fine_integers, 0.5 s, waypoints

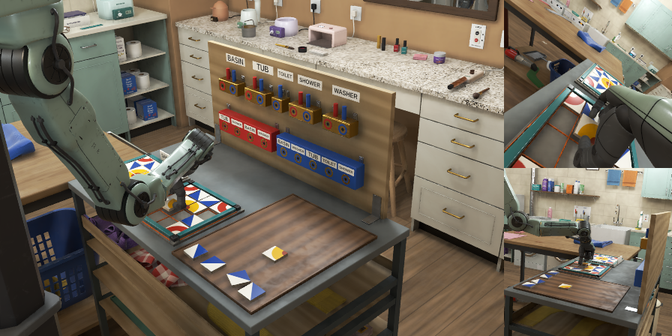R 615 172 27, -4 3 -100, 33 94 1, 26, tips 22 25 129, 23 86 131, 8 54 76, -13 52 68. Base. Camera -563 -786 893, 78 44 -45, 48 -88 -4
61470,17206,2672,-5199,-30584,-327,2551,2241,2549,12907,2288,8620,13069,834,5400,7586,-1340,5187,6790,0,0,0

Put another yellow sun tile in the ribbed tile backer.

61500,17129,1739,-5227,-30590,-490,1035,2271,3368,12631,2416,7670,12745,836,5362,7604,-1339,5195,6791,2,0,5
